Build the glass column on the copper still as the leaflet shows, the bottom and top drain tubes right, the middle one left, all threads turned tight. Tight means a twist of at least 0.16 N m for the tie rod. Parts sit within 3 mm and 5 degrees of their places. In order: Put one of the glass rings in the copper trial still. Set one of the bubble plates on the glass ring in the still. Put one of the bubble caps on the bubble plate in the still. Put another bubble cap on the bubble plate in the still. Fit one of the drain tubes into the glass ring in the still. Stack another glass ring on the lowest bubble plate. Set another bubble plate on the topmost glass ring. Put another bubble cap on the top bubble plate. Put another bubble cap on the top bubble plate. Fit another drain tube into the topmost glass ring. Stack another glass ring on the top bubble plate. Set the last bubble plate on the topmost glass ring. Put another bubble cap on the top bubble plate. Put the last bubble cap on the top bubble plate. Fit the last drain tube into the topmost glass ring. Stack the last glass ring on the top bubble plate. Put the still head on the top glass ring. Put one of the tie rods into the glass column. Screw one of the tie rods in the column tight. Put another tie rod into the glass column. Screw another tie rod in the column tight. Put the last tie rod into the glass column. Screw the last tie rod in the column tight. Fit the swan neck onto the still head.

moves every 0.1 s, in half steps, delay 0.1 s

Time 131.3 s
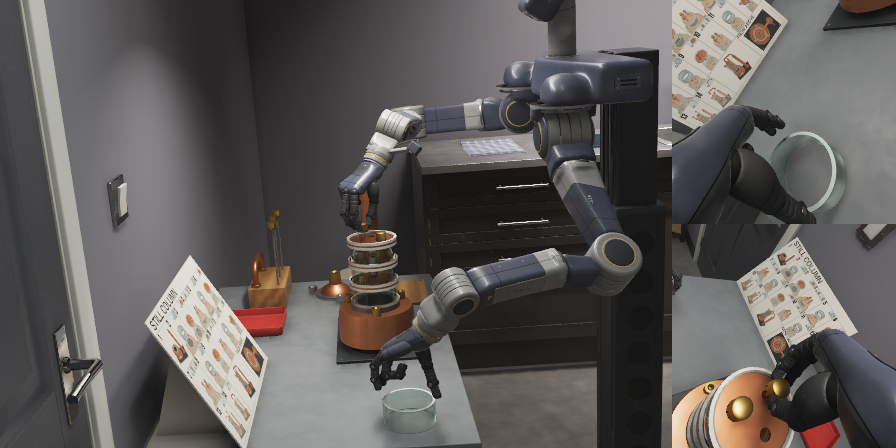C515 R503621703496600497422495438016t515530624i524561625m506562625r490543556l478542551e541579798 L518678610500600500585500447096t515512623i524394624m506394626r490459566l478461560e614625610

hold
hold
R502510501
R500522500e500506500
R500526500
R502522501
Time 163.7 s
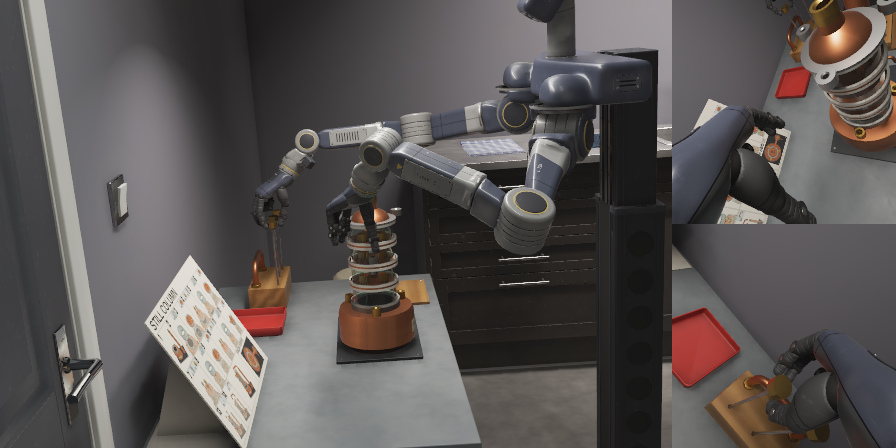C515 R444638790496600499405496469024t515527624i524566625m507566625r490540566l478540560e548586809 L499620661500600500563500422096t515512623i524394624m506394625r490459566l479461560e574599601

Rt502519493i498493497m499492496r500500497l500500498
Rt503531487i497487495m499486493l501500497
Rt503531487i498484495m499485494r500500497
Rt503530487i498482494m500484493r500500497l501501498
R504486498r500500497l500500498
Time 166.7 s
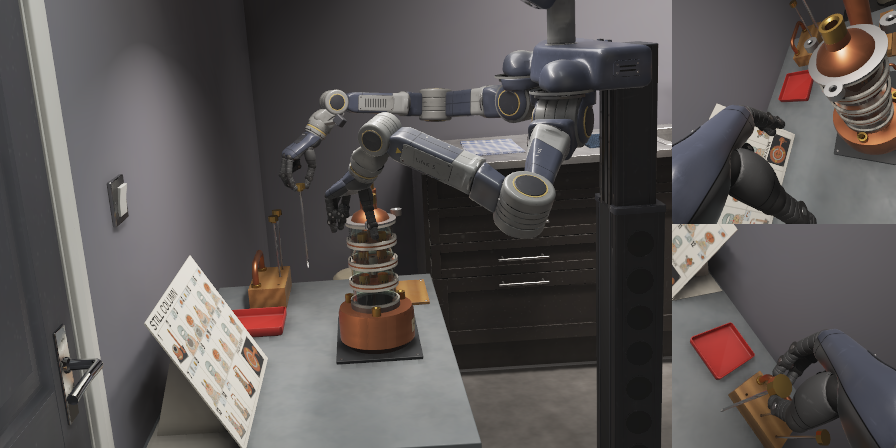C515 R465612786497600498408497460019t515531624i524565625m505564625r490542556l478542551e563570827 L499613661500600500563500422096t515512623i524394624m506394625r490459566l479461560e574591601

R503456500e497460497 L503458500e496460502
R503462500e497464497 L502464501e497462503
R502458501e497460497 L501458498e496458502
R503458500e497460497 L503458500e496460502
R503462500e497464497 L503462500e496462502
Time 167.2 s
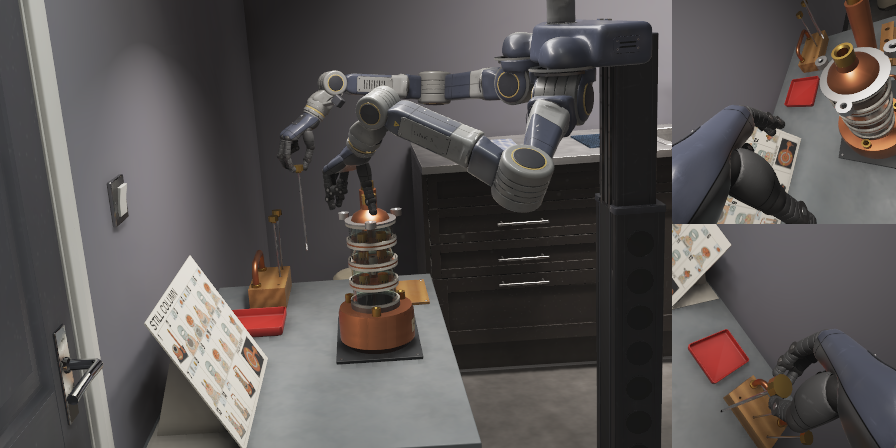C515 R465599786497600498408497460019t514531624i524565625m505564625r490543556l478542551e562558827 L499599661500600500563500422096t515512623i524394624m506394625r490459566l479461560e573579601

R503464500e497466497 L503466500e497464503
R503456500e497460497 L503458500e496460502
R503456500e497462497 L503458500e496460502
R503460500e497464497 L503460500e496460502
R503464500e497464497 L503464500e497464503
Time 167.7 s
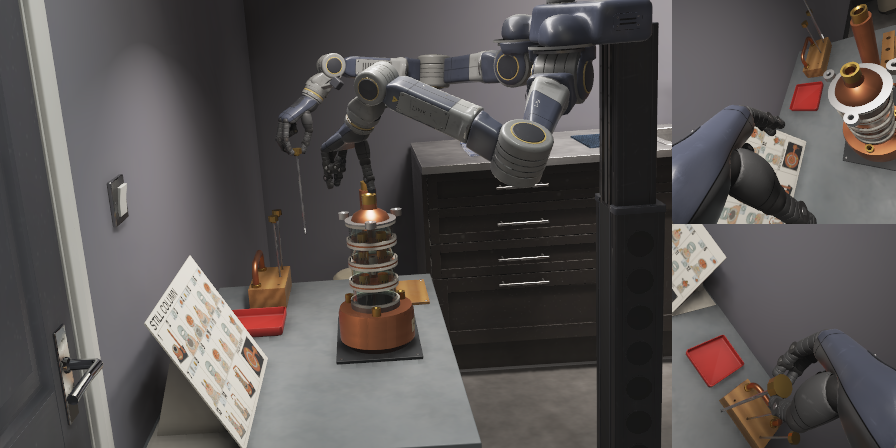C515 R465588786497600498408497460019t514531624i524565625m505564625r490543556l478542551e562548827 L499589661500600500563500422096t515512623i524394624m506394625r490459566l479461560e573568601

R503460500e497462497 L503462500e497462503
R503456500e497460497 L503458500e496458502
R503458500e497460497 L503460500e496458502
R503460500e497460497 L503460500e496460502
R503462500e497464497 L503462500e496462502
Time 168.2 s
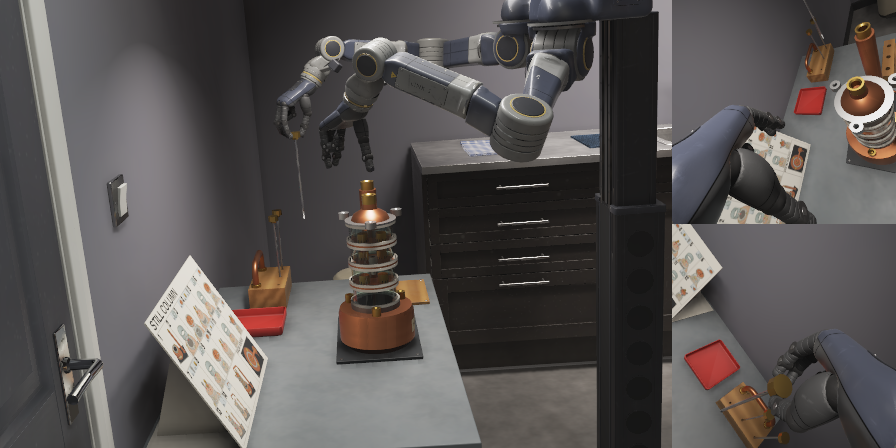C515 R465577786497600498408497460019t514531624i524565625m505564625r490543556l478542551e562537827 L499578661500600500563500422096t515512623i524394624m506394625r490459566l479461560e573557601

R503468500e497468497 L503470500e499468502
R503480500e497478497 L503482500e500476503
hold
hold
L503498500500502500500
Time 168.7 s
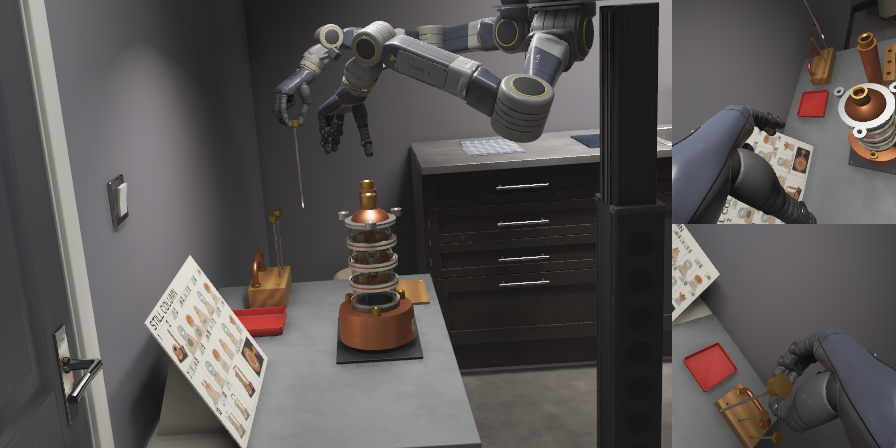C515 R465571786497600498408497460019t514531624i524565625m505564625r490543556l478542551e563529827 L499571661500600500563500422096t515512623i524394624m506394625r490459566l479461560e574550601

Ri497482493
hold
B500500501
B499498508
B498496520
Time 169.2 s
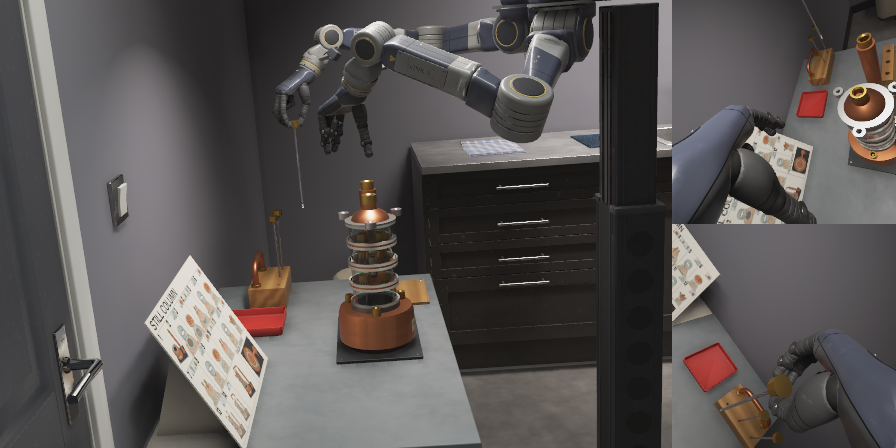C515 R465571786497600498408497460019t514531624i524565625m505564625r490543556l478542551e562530827 L499571661500600500562500422096t515512623i524394624m506394625r490459566l479461560e574550601

B497493533
R506496500 B496491544
B495488555
B495486563
B495485569
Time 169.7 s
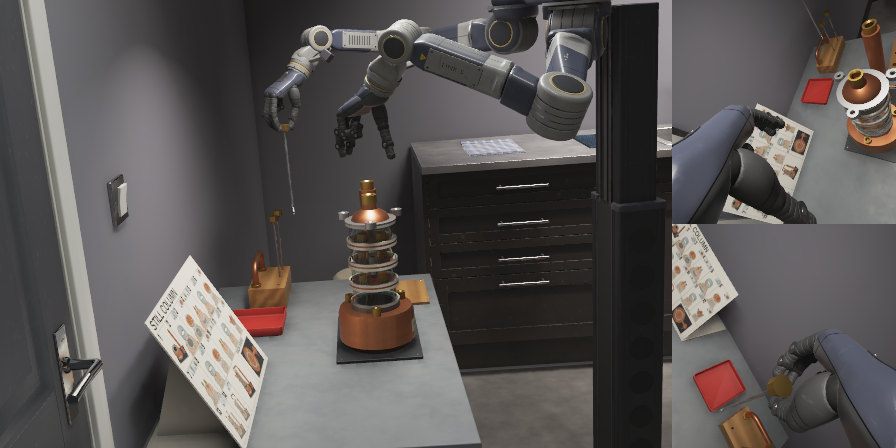C515 R459571766497600498415497448019t514531624i524565625m505564625r490543556l478542551e549530821 L510571647500600500573500432096t515512623i524394624m506394625r490459566l479461560e592550599

B494485572
B494485573
B494485571
B494486567
B495487561
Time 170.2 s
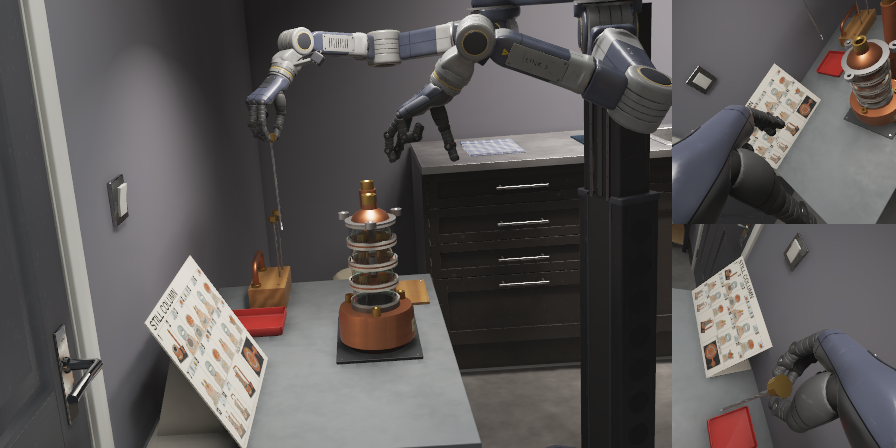C515 R454571726498600497432497426019t514531624i524565625m505564625r490543556l478542551e526530803 L536571626500600500589500454096t515512623i524394624m506394625r490459566l479461560e628550602

B496489552
B496491542
B497493530
B499496517
hold
